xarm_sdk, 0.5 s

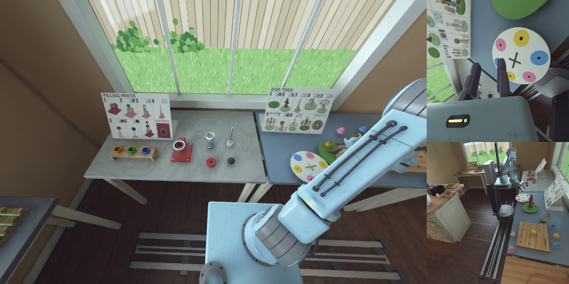R 405 -431 198, 60 -1 -80, -71 -47 -53, 30. Base. Head 2 53. Camera 14 188 776, 61 2 -80, 4 -100 0
arm.set_servo_cartesian([404.9, -430.6, 197.7, -146.5, -16.6, -67.4])
arm.set_gripper_position(360)
base.move(0.0, 0.0, 0.0)
head.move(2.0, 52.7)

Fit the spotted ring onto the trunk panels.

arm.set_servo_cartesian([341.1, -389.9, 153.2, -131.2, -12.0, -84.0])
